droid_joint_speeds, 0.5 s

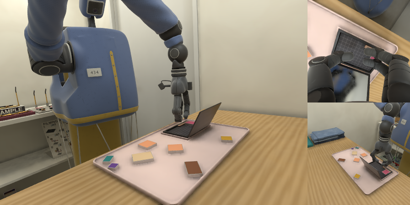R joints 120 1 -112 119 -57 16 82, 518 167 48, 0 1 -100, -58 82 1, 24, tips 0 -24 158, 15 22 160, -15 23 160. Torso joints 539. Camera 1055 -328 260, -81 55 -18, 57 82 -7

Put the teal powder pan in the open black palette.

[0.14, 0.33, -0.21, 0.24, 0.10, -0.04, -1.35, 0.84, 0.000, 0.000, 0.002, 0.000, 0.003, 0.001, 0.000, -0.002, 0.000, 0.000]
